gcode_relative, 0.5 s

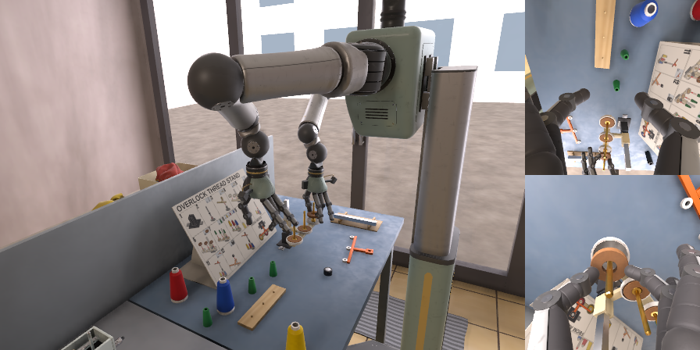R 320 -83 123, 4 4 -100, -87 50 -1, 31, tips 0 -26 144, 23 82 144, 0 23 145, -23 78 145. L 321 297 247, 0 0 -100, 100 1 0, 56, tips 0 37 145, 23 -102 129, 0 -36 147, -23 -102 129. Base. Camera -169 1039 701, 51 -80 -33, -85 -52 -5

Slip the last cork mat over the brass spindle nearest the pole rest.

T1 G91 G1 X0.3 Y0.1 Z-8.2 A-0.1 B0.2 C-0.1 S15.9
T2 G91 G1 X0.1 Y0.4 Z-0.2 A0.0 B0.0 C0.0 S56.5
